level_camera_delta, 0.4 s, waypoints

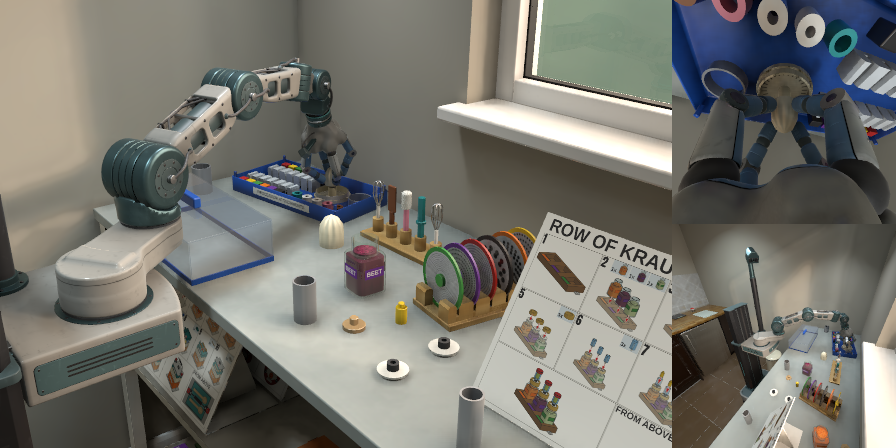R -17 633 1818, 17 94 31, -34 -24 91, 34, tips 0 -26 157, 27 0 157, 0 27 157, -27 0 157. Base. Camera 701, 0 39 92, 100 1 0

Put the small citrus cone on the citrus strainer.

R499524500500500500485t500505498i494500497m500492497r507500498 B500500500
